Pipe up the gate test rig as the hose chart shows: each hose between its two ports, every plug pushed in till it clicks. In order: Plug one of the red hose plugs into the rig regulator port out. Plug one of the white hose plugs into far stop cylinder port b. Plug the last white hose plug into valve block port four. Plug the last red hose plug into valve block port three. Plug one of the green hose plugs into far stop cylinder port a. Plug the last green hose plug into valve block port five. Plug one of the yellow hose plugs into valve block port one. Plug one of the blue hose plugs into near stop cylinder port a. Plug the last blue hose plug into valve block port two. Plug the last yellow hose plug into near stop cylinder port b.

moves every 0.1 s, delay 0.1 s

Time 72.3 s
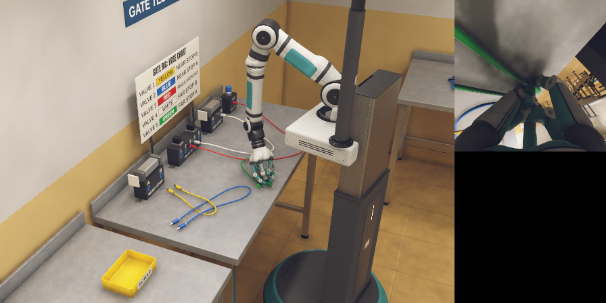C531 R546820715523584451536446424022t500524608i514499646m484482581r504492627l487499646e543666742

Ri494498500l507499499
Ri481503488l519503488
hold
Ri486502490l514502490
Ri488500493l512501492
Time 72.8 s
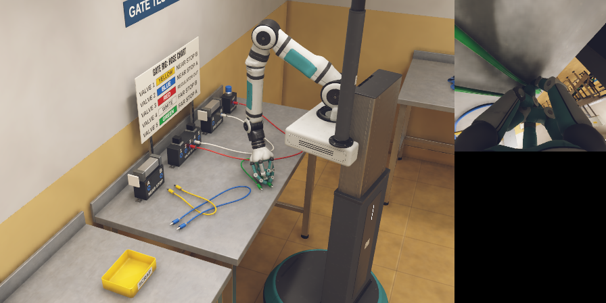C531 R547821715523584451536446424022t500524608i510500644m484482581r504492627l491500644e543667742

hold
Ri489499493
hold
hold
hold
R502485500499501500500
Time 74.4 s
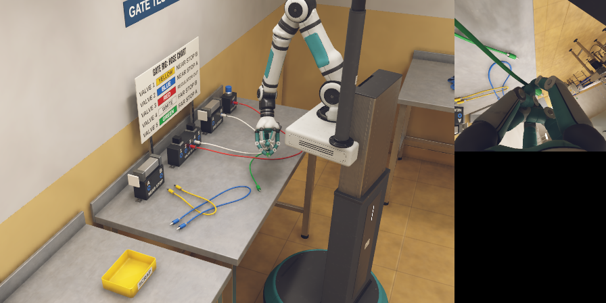C531 R545784718497577437497437423022t500524608i510499645m484482581r504492627l492500644e576639742

R487489537497518501500
R486495539497518501500
R486498540497519501500
R486500540498519501500
R487500540499519501500
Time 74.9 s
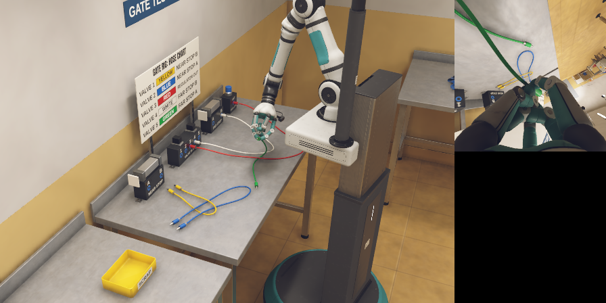C531 R537778738474573437472432433022t500524608i510499644m484482580r505492626l492500644e583638750

R487499539499520501500
R486499539500520501500
R486500539500519500500
R487501539500519500500
R487503539501519500500
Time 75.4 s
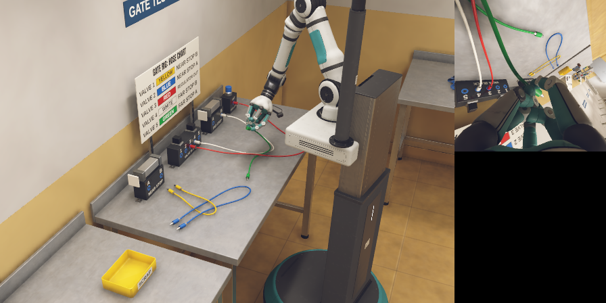C531 R529778760452571449451430448022t500524608i510499644m484482580r505492627l492500644e585641758

R487505539501520500500
R488507539501520499500
R489509539501519499500
R491512537502519498500
R491513537502519497500
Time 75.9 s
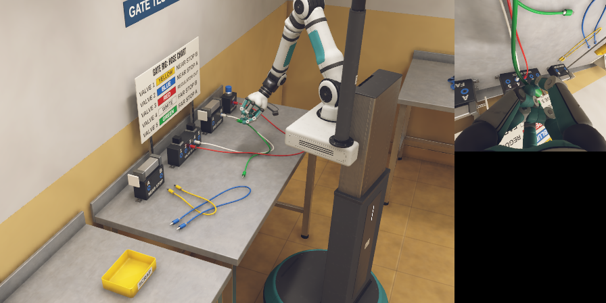C531 R521782784437573472434431471022t500524608i510499644m484482580r504492627l492500644e584646765

R491514537501519497500
R491515537501520497500
R492516536501520497500
R491516535501519496500
R490517534501519496500
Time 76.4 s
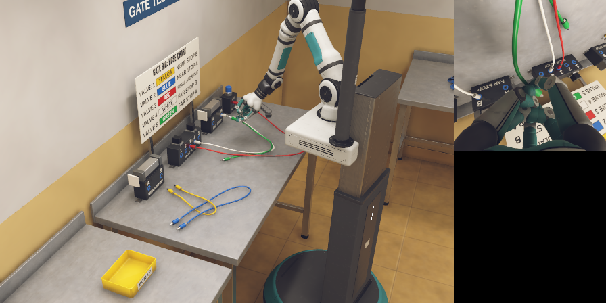C531 R515791805436577496423436496022t500524607i510499644m484482580r504492627l492500644e579652771

R488518533501519496500
R487521530500519495500
R485524526500519495500
R482526518500518496500
R480525511499515496500
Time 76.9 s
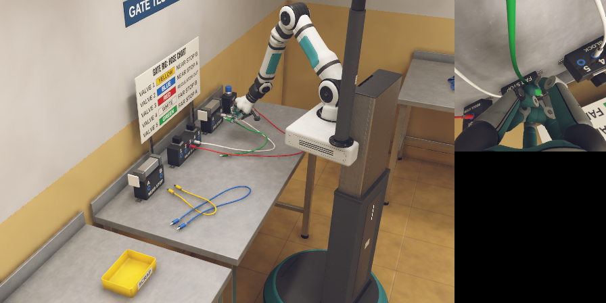C531 R509802821444582515421442521022t500524608i510499644m484481580r505492626l492500644e572660775

R481517508499510498500
R484509507500505499500
R491503504
hold
hold
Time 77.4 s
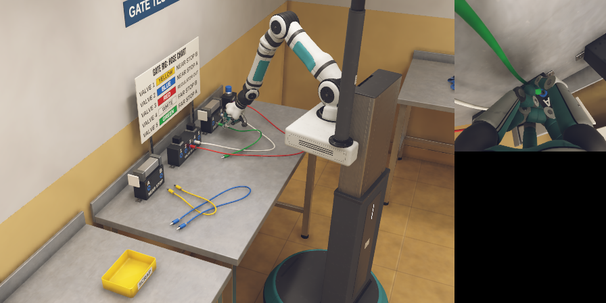C531 R500811826450584522423446534022t500524608i510499644m484481580r505492627l492500644e563668776

hold
R497499499498499498500
R494499501497499494500
R494499504499500494500
R495499504
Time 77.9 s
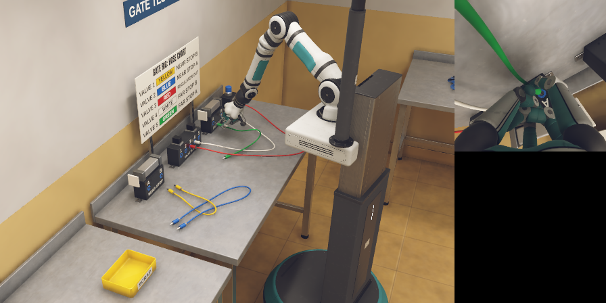C531 R499811826453586520421450535022t500524607i510499644m484482580r504492627l492500644e563668776

R497499502
R498499501
R497499501
R496498502
R496496502
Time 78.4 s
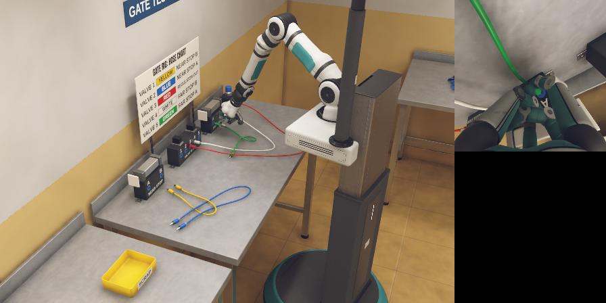C531 R496811827456587520420452535022t500524608i510497645m484481580r504492626l492498644e561670775

R495495502
R494496503500500502500
R492496503501500503500
R491496503502500505500
R490496504503500508500i489508492l511509492
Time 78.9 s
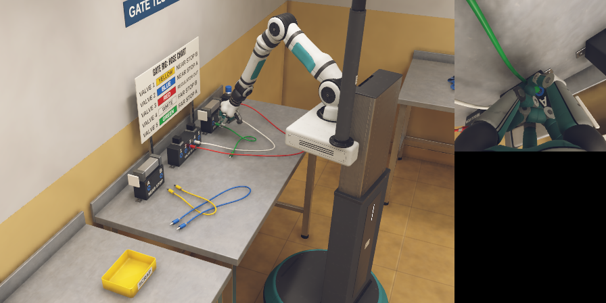C531 R495810828455587520421451535023t500524608i510492645m484481580r505492626l492492645e561670775

R490495505504500509500i489510492l511512492
R488494506505500509500i489510492r508490483l511512492
R486492507504500508500
R485492508r508490483
R484492509
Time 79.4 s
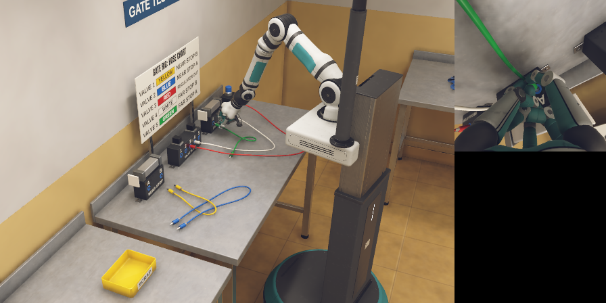C531 R493810828446580524427441533022t500524607i511487645m484481580r504492627l493487645e561671776

R485495507
R484495507
R485496507
R484496507
hold
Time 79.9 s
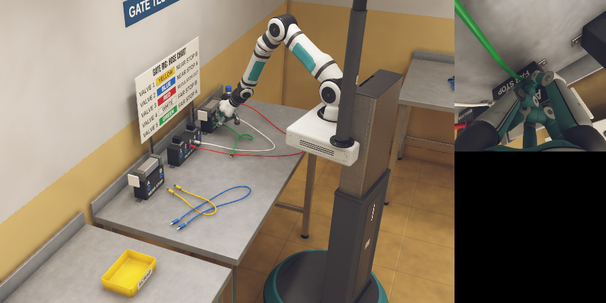C531 R491808830446580525427440533022t500524607i511486645m484481580r504492627l492487644e561671776

hold
R488498505
R494500503
R500502500
R506504497
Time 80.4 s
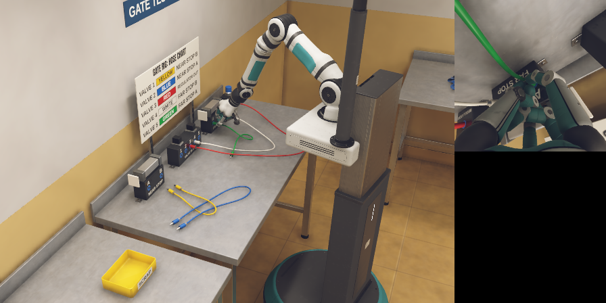C531 R491808830445580525427440533023t500524608i511488645m484481580r505492626l492489644e561671776

R509504496
R507502497
R504500498i489500494l512501493
Ri489498494
Rl512498493
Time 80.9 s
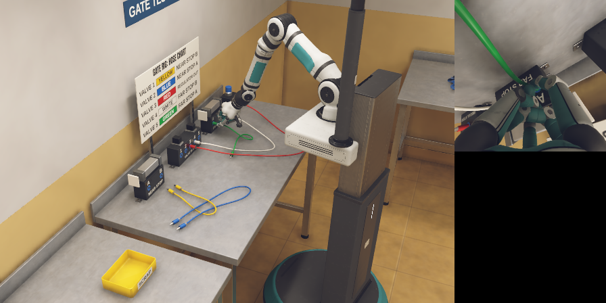C531 R493810829444579525428438532023t500524608i510499644m484481580r505492626l492499644e562671777

Ri506498499l494498500
Ri509497500l491498500
Ri509498500l491498500
Ri506498501l492497502
Ri499499502l499498503
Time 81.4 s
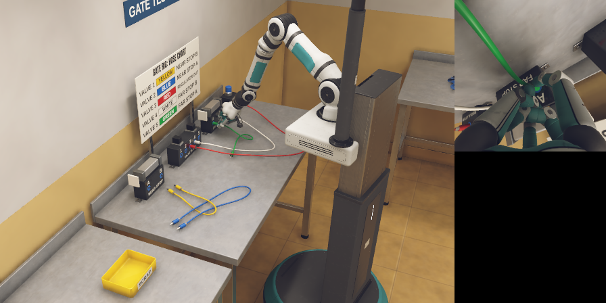C531 R494810828444579525428438532023t500524607i518496643m484481580r504492626l484497643e562670777

Ri495500501l502499502
Ri494501501l504500501
Ri497500501
Ri499500502l502500501
hold
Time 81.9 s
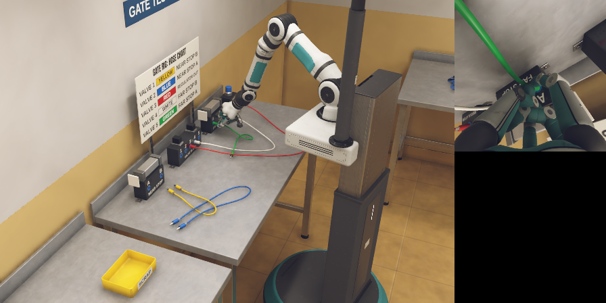C531 R494810828444579525428438532023t500524607i514496646m484481580r504492626l486496647e562670777

hold
Ri499500500
hold
R502497499
R507488495
R513478491500499500500
R514478487500493499500
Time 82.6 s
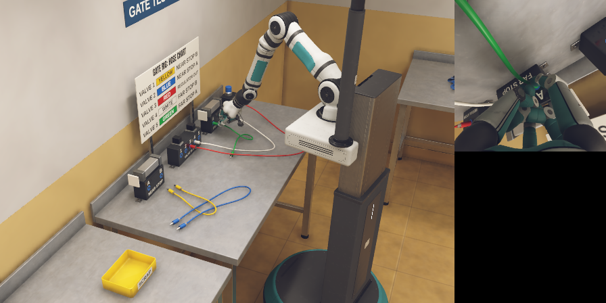C531 R495806827444579525428438532023t500524608i514496647m484481580r505491626l486496647e563668776

R511484484499486498500
R509490484499483497500
R508493485499481497500
R508495484499481497500
R507496484499481497500
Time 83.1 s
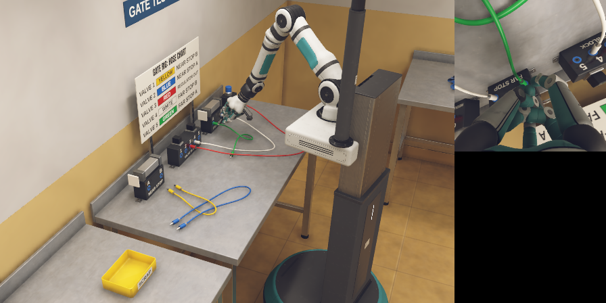C531 R500800819442581509419442512023t500524608i513496647m484481580r505492626l486496647e569661773

R506496483500481497500
R506497483500481497500
R506498483500481497500
R505498483501480497500
R505498482501481497500
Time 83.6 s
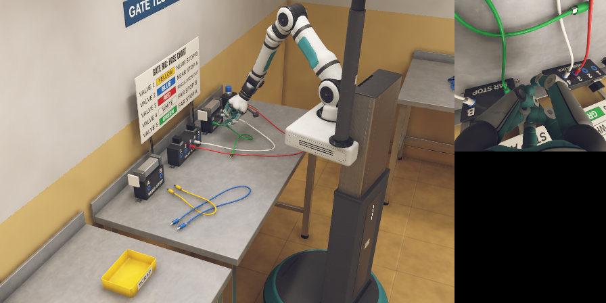C531 R503799809448585489417447482023t500524607i513496647m484481580r504492626l486496647e570659773

R505498482501481497500
R505498483501481497500
R505498483501481497500
R505498483501481497500
R505498482502481497500
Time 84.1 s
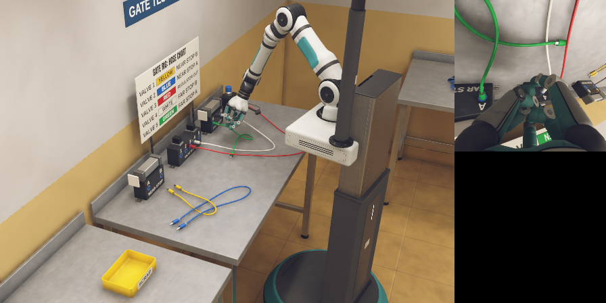C531 R506798798461588473428452450023t500524607i513496647m484481580r504492626l486496647e569659771

R505498482502481498500
R505499482502481498500
R505499482502481498500
R505499482502481498500
R505500482502482498500
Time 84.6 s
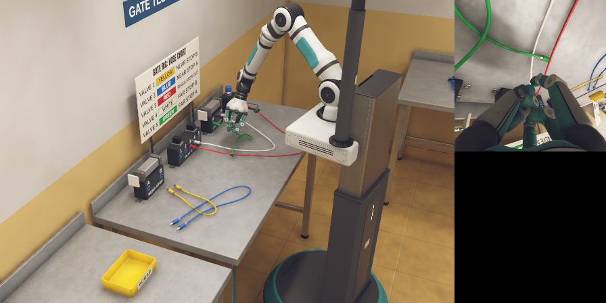C531 R509798789475591466448458426023t500524608i513496647m484481579r505491626l486496647e566658768

R505501483503482498500
R505501484503482499500
R504502485502484499500
R504506488501489499500
R503510492501494499500
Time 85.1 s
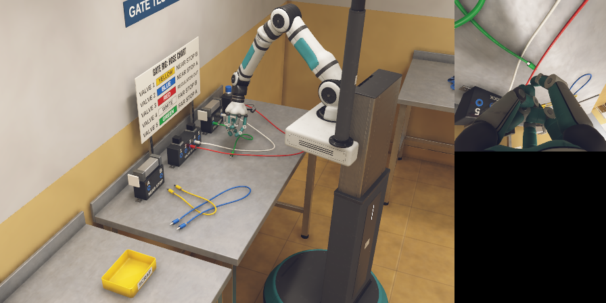C531 R511799781487593464470462412023t500524607i513496647m484481580r504492626l486496647e563658765

R502507496
hold
R501499500500500501500
hold
hold
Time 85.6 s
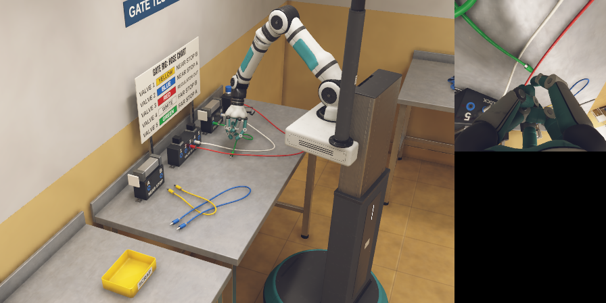C531 R511802779489593464473463411023t500524607i513496647m484481580r504492626l486496647e562659764

R499515501499495500500
R497531501498491500500
R498536500498493500500
R500530498
R501521496
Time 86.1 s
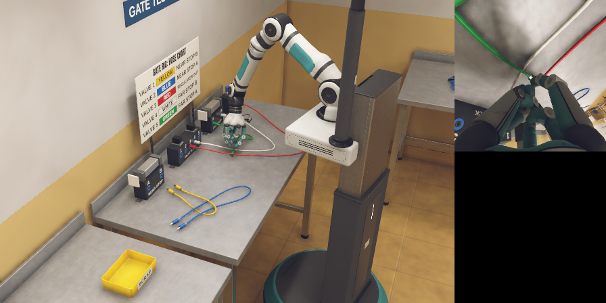C531 R510815779493592461481460410023t500524608i513496647m484481579r505491626l486496647e555670769

R501514496
R500508496
R500504497
R500501498
hold
